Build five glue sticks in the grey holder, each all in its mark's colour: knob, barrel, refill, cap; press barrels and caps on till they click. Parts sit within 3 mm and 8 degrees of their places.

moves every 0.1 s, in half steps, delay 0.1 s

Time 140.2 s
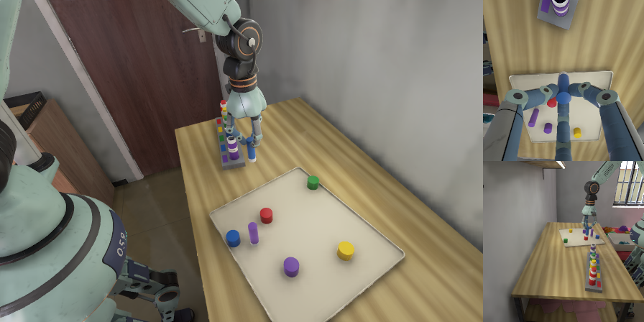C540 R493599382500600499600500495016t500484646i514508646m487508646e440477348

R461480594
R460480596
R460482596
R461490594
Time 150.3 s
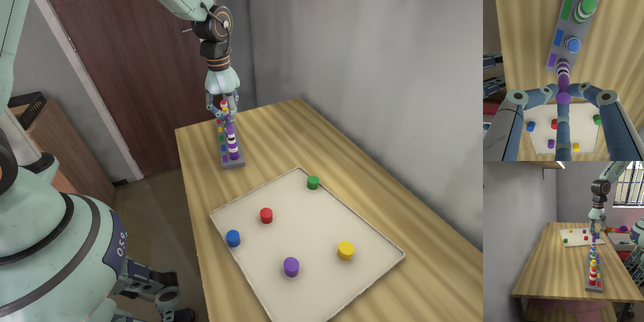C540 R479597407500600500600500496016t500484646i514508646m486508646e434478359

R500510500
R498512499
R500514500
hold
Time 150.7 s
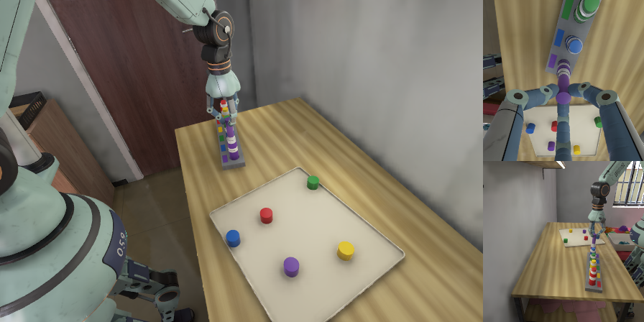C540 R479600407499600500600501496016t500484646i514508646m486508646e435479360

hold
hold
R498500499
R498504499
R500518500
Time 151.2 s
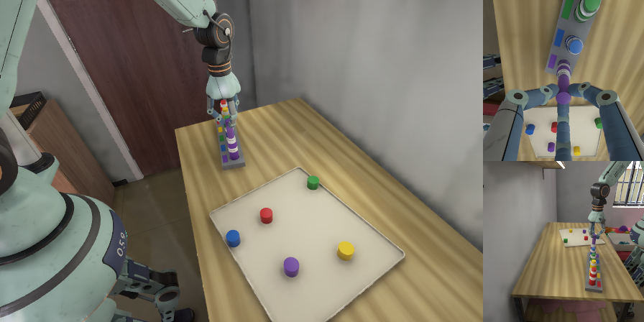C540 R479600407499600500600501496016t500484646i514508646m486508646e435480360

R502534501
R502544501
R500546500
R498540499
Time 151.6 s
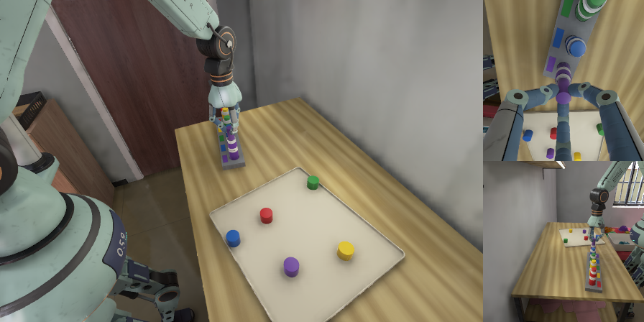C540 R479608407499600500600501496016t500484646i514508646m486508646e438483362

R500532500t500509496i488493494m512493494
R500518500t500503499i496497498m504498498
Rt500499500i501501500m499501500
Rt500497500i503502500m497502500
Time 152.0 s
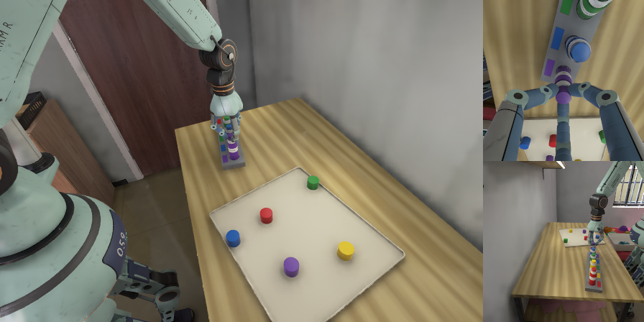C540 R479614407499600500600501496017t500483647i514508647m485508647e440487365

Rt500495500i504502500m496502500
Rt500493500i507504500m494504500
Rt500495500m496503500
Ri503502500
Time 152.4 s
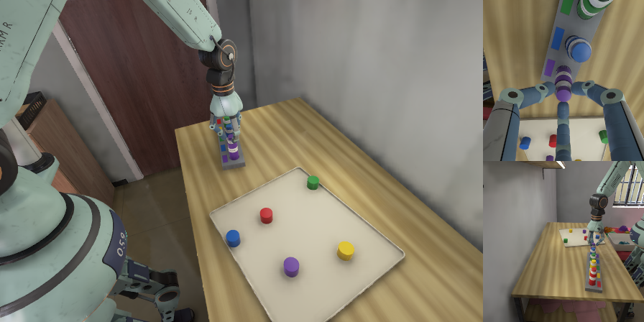C540 R479614407499600500600501496030t500477647i520511647m480511647e440487365

hold
hold
R502484494
R506470483
R515478454
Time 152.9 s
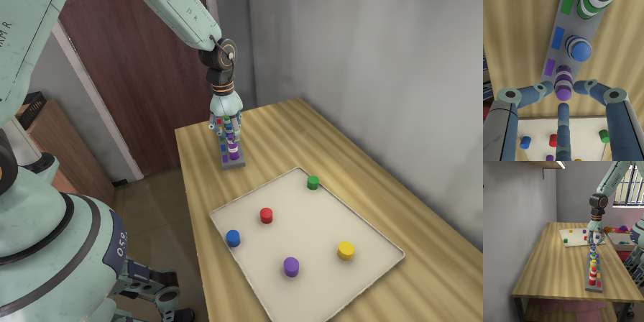C540 R479613407499600500600501496033t500476647i521512647m479512647e440486364

R525494426t500494500i505503500m495503500
R532510414
R532522412
R532528412
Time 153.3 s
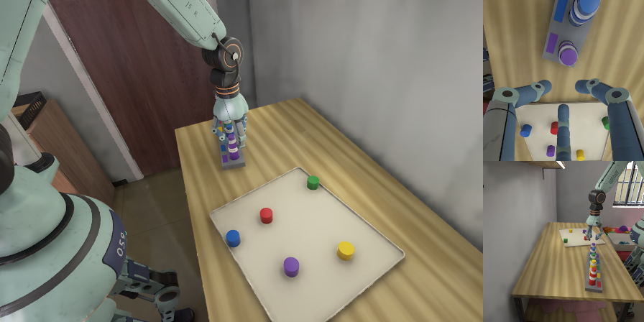C540 R484611393499600500600501495041t500471647i525514647m476514647e441482356

R531530409
R531530409
R530530411
R532528412499500497500
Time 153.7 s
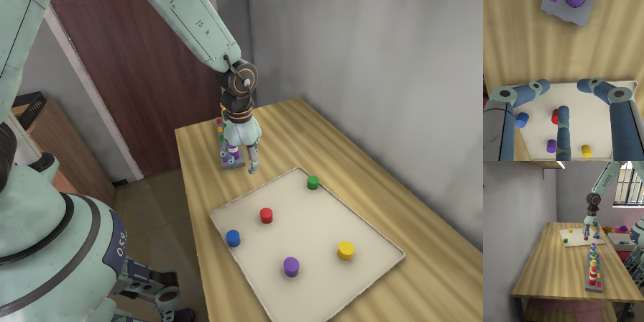C540 R491617373499600500600501496044t500470647i526515647m474515647e448484348

R530530411
R529530415
R527530420
R521528442
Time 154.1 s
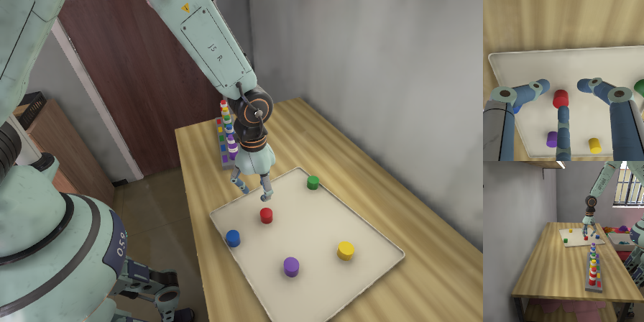C540 R498624354500600500600500496044t500470647i526515647m474515647e455487339

R512522466
R506512485
hold
hold
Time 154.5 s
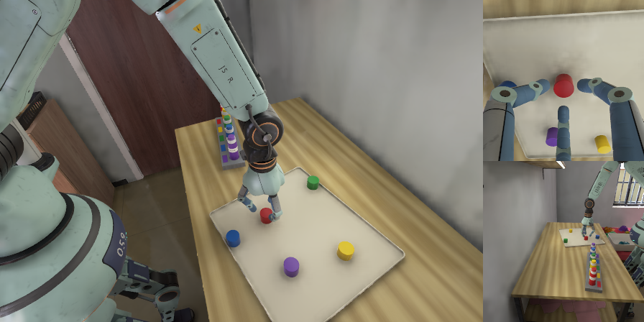C540 R501628345500600500600500496044t500470647i526515647m474515647e459490335

hold
R500514500
R500528500t500505500i496497500m505497500
R500532500
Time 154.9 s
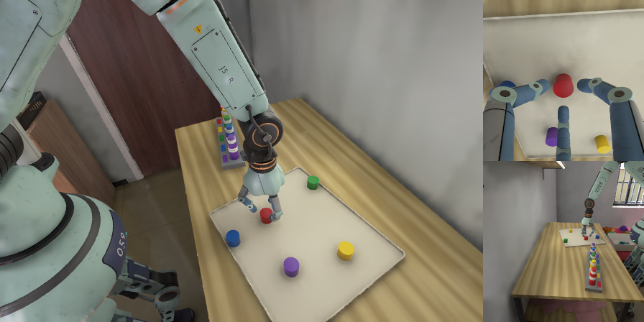C540 R501629345500600500600500496044t500470647i526515647m474515647e460491335

R500528500t500505500i496497500m505497500
R500516500t500505500i495498500m505497500
Rt500505500i495498500m505497500
Rt500505500i495498500m505497500
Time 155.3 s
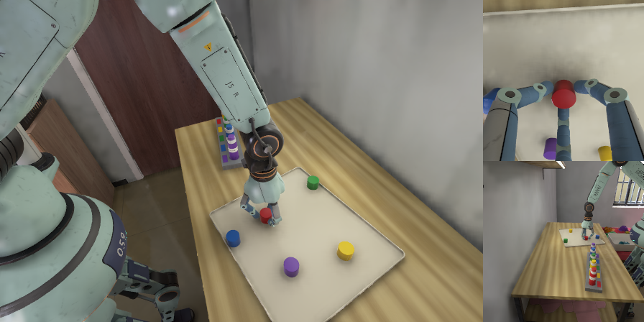C540 R501635345500600500600500496032t500476647i522512647m480512647e463495336

Rt500502499i496498498m504498498
Rt500507497i490494495m510494495
Rt500512494i484491491m516491491
R500496500t500513494i484491492m517490491
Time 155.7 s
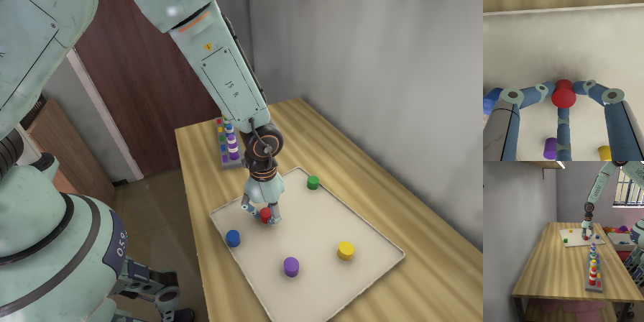C540 R501635345500600500600500496028t500478647i520511647m481511647e463495336

R500480500
R500456500
R500428500
R498408506
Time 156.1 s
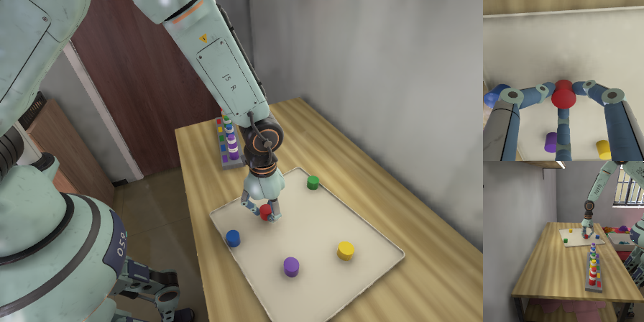C540 R501630345500600500600500496027t500479646i519511646m482510647e460491335

R493404525
R487410546
R482438572
R479464592
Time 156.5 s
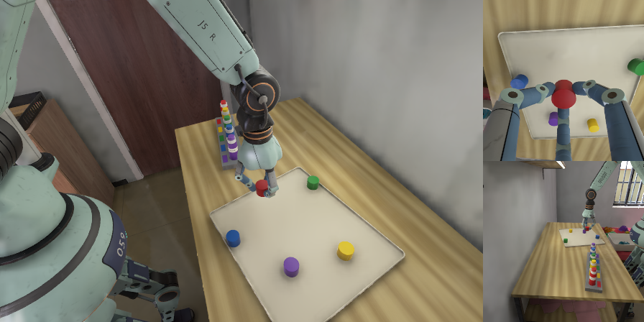C540 R499610350500600500600500496027t500479646i519511646m482510647e448479335

R475486602
R472496605
R473500603
R472500605502500501500
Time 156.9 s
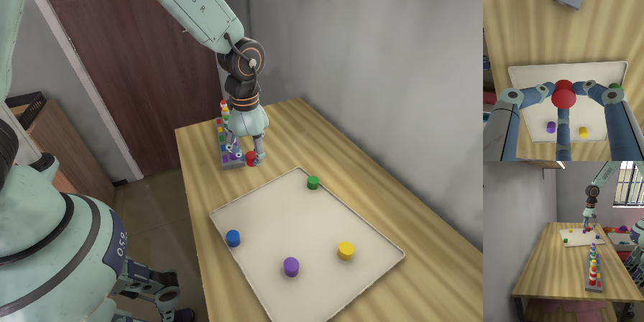C540 R494605372500600499600500496027t500479646i519511646m482510647e443478345

R475500604
R475500602
R472500605
R472500605
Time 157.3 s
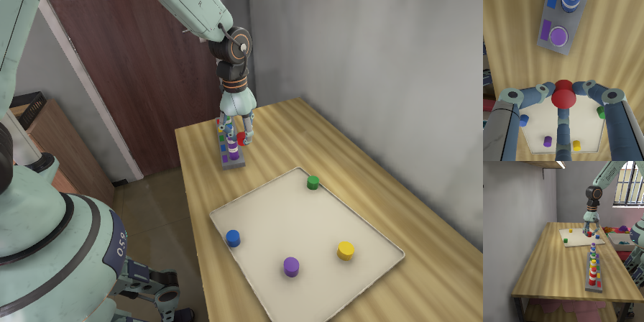C540 R488605394500600499600500495027t500479646i519511646m482510647e441481356

R475500604
R475500604
R473500603
R473500603
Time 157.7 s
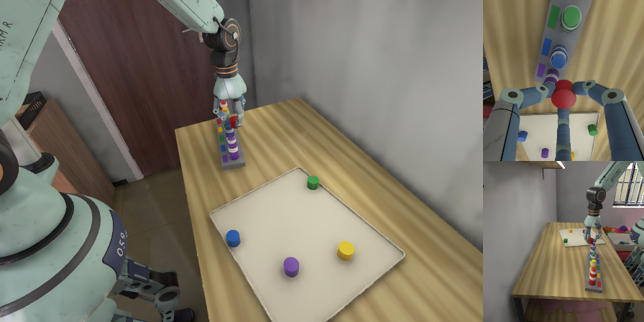C540 R482605418500600499600500495027t500479646i519511646m482510647e439487367

R473500603
R474500601
R472500605
R473500603
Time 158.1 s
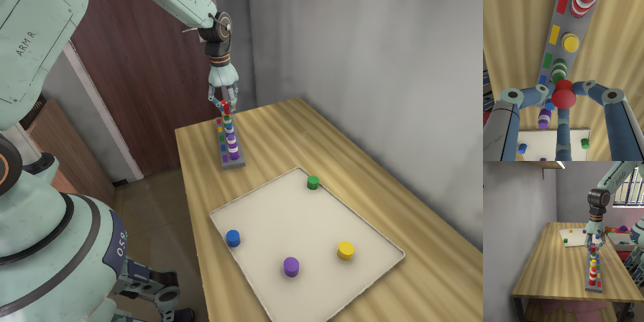C540 R476605440500600499600500495027t500479646i519511646m482510647e436496379

R475502602
R476504594
R482508568
R489510543
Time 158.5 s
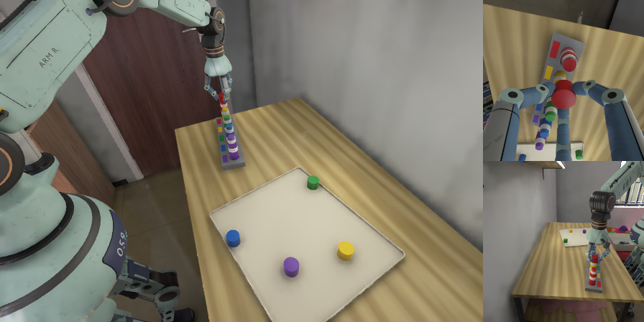C540 R471605460500600499600500495027t500479646i519511646m482510647e433511391

R497506520
R498504510
hold
hold
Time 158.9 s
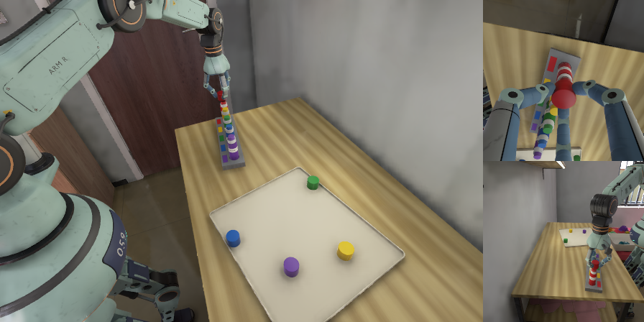C540 R469607469500600500600500495027t500479646i519511646m482510647e432517395

hold
R503508499501500503500
R504516499
R504520499
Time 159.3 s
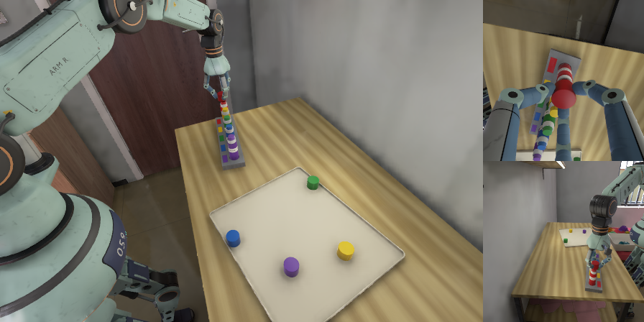C540 R469608468499600500600501495027t500479646i519511646m482510647e432518395

R502518501
R500516500
R501516498
R501510498
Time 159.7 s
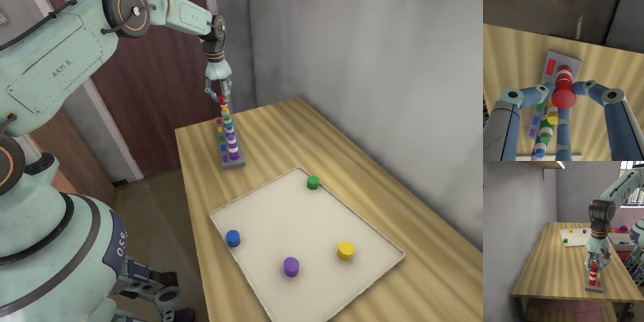C540 R469612469499600500600501495027t500479646i519511646m482510647e433520395

hold
hold
R500510500t500516492i480488489m521488487
R500520500t500517492i479487488m522487486
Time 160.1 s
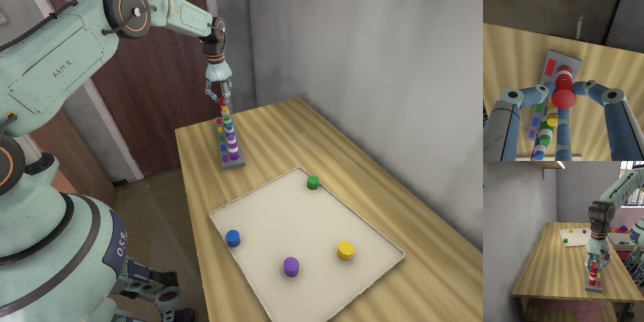C540 R469613468499600500600501495027t500479646i519511646m482510646e433520395

R500524500
R500528500
R500536500499500502500
R500542500
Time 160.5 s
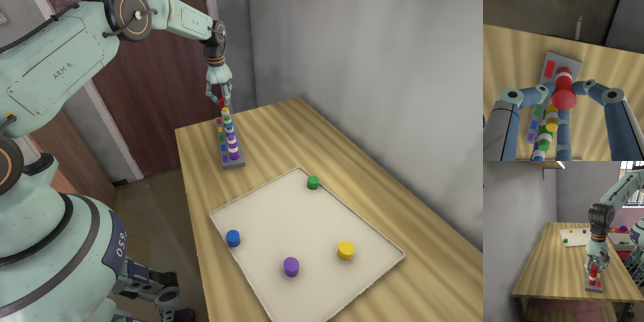C540 R469615469499600501600501495026t500479646i519510645m483510645e433522396

hold
R499538497
hold
hold
R501518498t500516493i479489489m520488490
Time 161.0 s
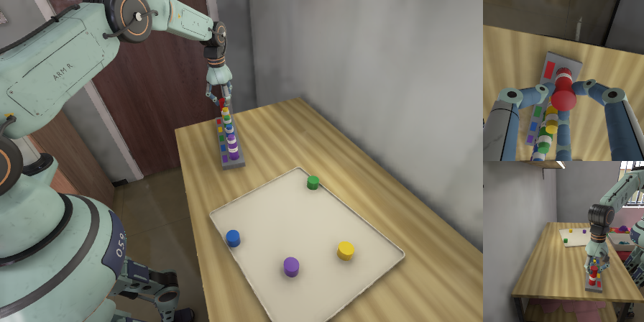C540 R469616469499600502600501495026t500479645i519510645m483510644e434523396

R501500498t500515494i480490491m519489492
R500492500t500514494i481490491m518489491
R500488500t500512496i484491493m516491493
R500490500t500512495
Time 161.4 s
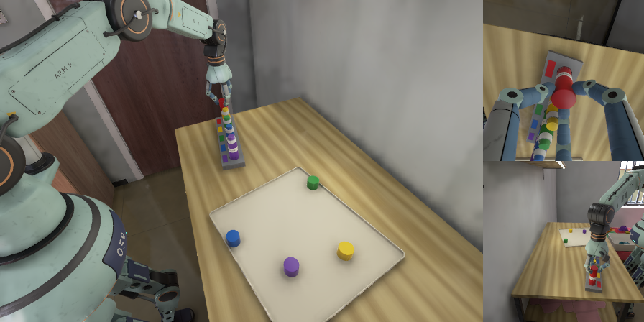C540 R469614469498600500600502495026t500479646i519510646m482510646e433522396

hold
Rm516490492
hold
hold
R500508500
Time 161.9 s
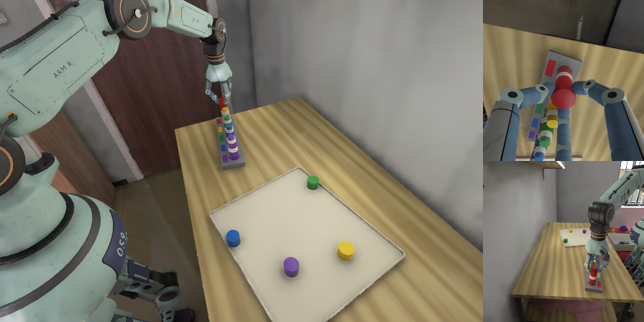C540 R469613469499600500600501495027t500478646i519510646m482510646e433521396

R500514500t500509496i488493494m512493494
R500510500t500503499i496498498m504497498
Rt500499500i501501500m499500500
R500506500t500497500i503502500m497502500
Rt500495500i504502500m496502500
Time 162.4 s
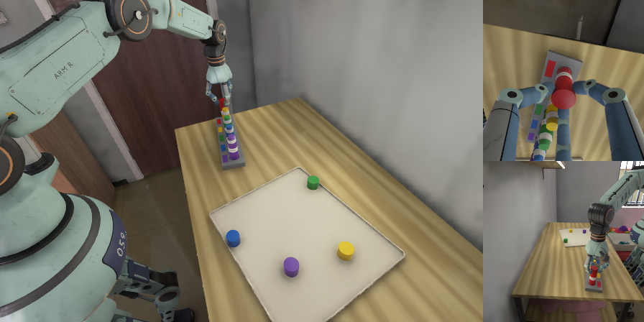C540 R469615468499600500600501495029t500477646i521511646m481511646e433522396

Rt500492500i506504500m492504500
Rt500495500i504503500
Rm496502500
hold
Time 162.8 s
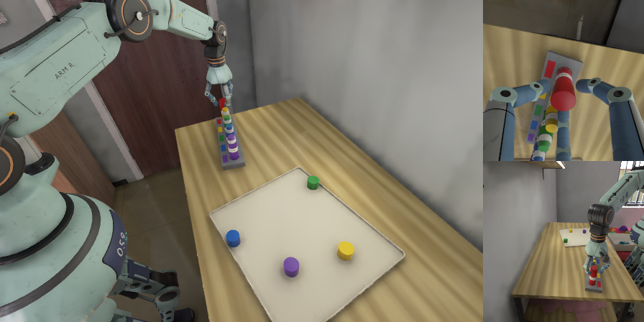C540 R469615469499600500600502495043t500470646i526514646m475514646e433522396

hold
R501478498
R503458491
R518452462
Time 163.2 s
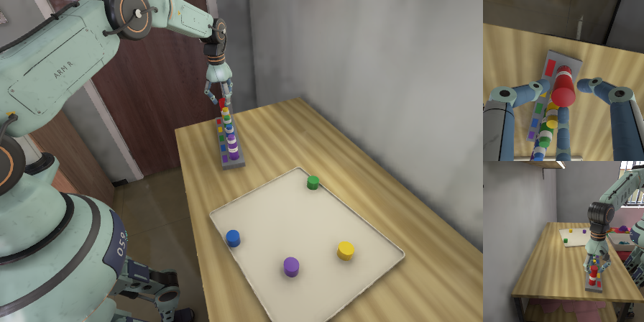C540 R470612468499600501600501495044t500470646i526515646m474515646e433521396

R534462431
R543480411
R545500406498500499500
R548510405
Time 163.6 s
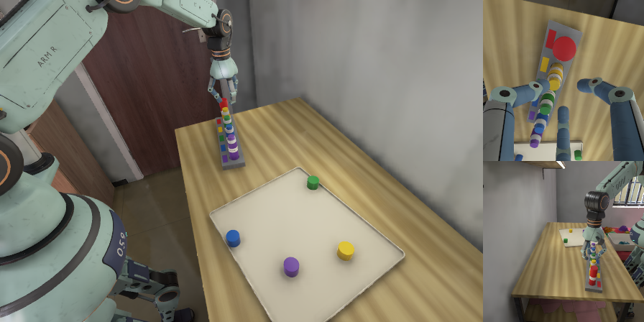C540 R477606453499600501600501495044t500470646i526515646m474515646e436507387

R548512405
R548512403
R547512402
R547514402
